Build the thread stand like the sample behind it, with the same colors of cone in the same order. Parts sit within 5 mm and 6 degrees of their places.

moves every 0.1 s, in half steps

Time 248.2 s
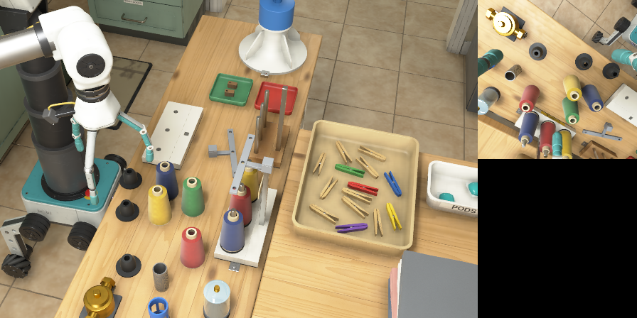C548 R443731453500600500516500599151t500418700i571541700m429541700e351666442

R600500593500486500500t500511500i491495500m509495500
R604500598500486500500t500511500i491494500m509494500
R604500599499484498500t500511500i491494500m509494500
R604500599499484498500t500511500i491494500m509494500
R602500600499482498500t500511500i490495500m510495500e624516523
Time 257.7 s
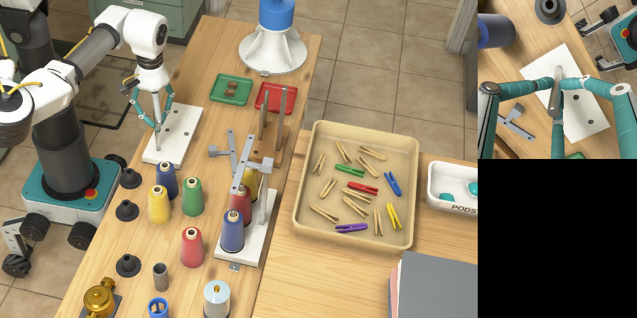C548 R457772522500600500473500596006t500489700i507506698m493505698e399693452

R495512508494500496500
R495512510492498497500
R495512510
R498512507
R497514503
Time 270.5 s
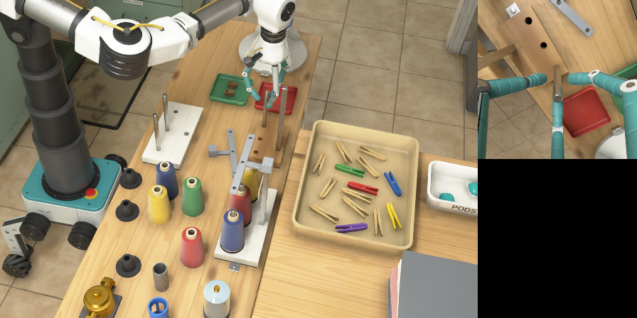C548 R526771546499600500473499596031t500478700i519511699m482511699e448692498

R499554503
R497534503
R497516503499500498500
hold
hold
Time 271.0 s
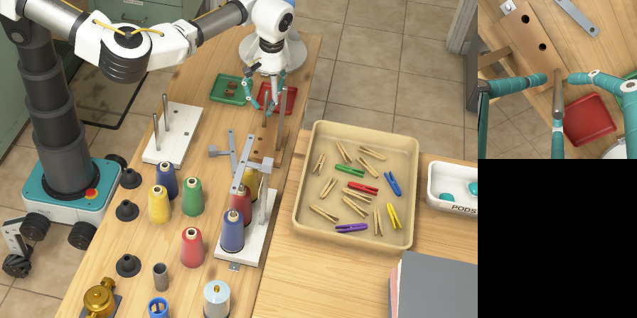C548 R527777546500600500473500596031t500478700i519511699m482511699e447695499

hold
Rt500505501i496497502m504497502
Ri492496499m508495499
Rt500506500i491495498m509495498
Rt500508499i490494497m510494497
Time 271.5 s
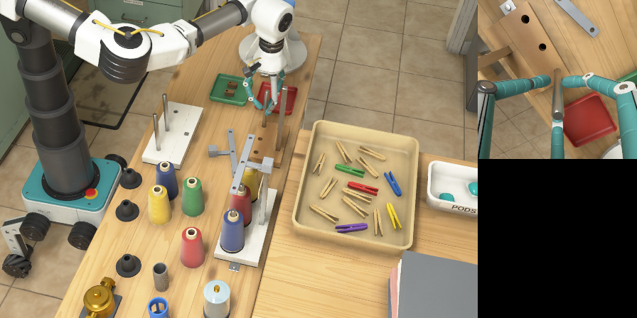C548 R526777546500600500473500596014t500484700i511506698m490506698e447695499

Rt500508499i492495498m508495498
Rt500506499i492496498m508495498
Rt500509498i492495498m508495497
Rt500510498i492495498m509494497
Ri491494497m510493496
Rt500512496i490493495m510492495
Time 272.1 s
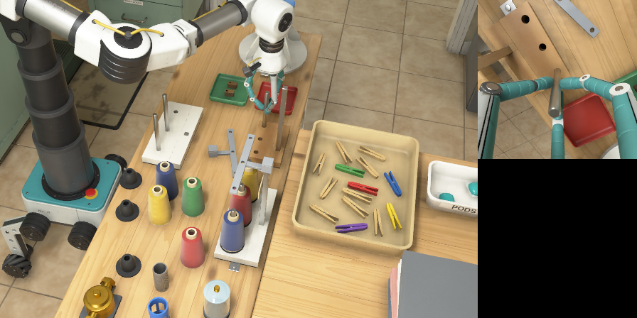C548 R526777546500600500473500596007t500488701i508505699m493505698e447695499

Ri490492495
Rm509491495
hold
hold
R499466503
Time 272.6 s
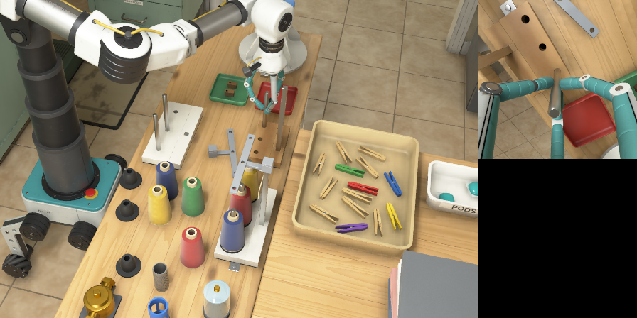C548 R526777546500600500473500596006t500489701i507505698m493505698e447695499

R493438503
R462418508
R425422516
R388440521e464488428
R366458525e456496425
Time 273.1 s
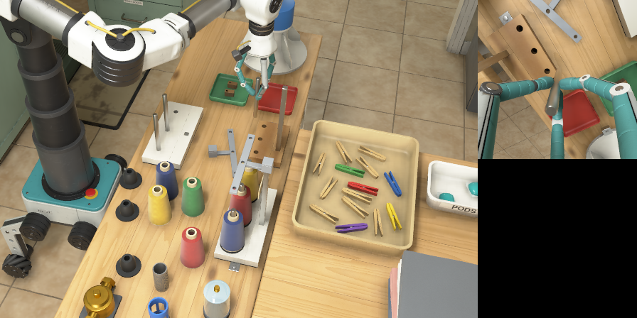C548 R518764548501600500473500596006t500489701i507505698m493504698e444692491

R354474528
R351484529
R349490530
R351492531
R351498531
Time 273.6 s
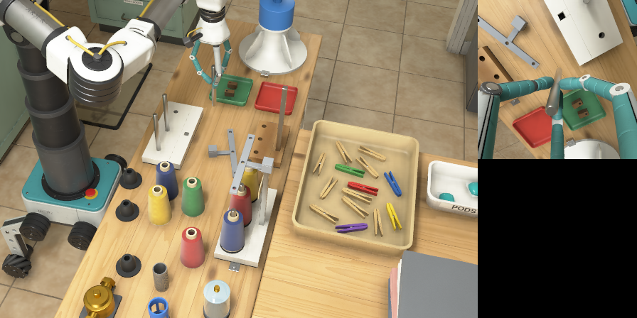C548 R489761553501600500473500596006t500489701i507505698m493504698e435694479

R355506530
R377520526
R409534520
R445542512
R473542508
